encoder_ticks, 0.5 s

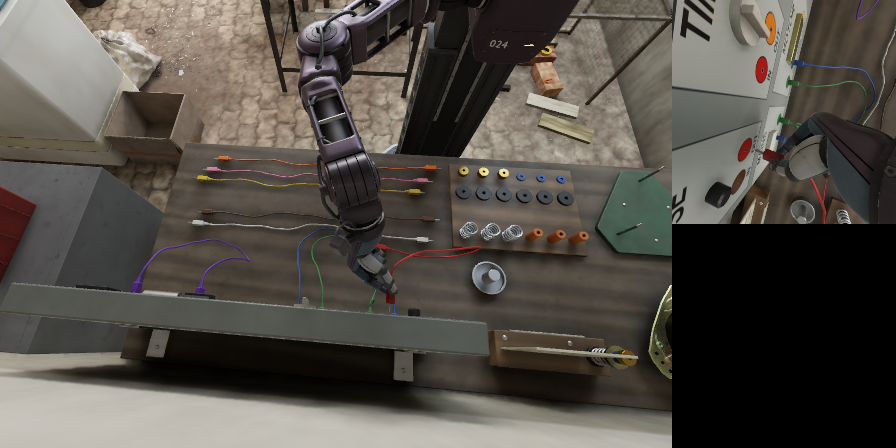R joints 88 50 -81 70 93 -65 136, 657 -247 216, 57 72 -41, 0 -50 -87, 0, tips 15 31 104, 13 49 105, 5 38 53, -9 36 47, -19 35 43. Torso joints 686. Base. Camera 752 -312 739, -36 -6 -93, -9 100 -3
3050,2612,1127,2843,3101,1303,3593,0,15,31,104,13,49,105,5,38,53,-9,36,47,-19,35,43,686,0,0,2048

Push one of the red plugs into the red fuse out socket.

3049,2597,1128,2819,3098,1305,3584,0,15,39,102,14,40,102,5,38,53,-9,36,47,-18,35,44,686,0,0,2048
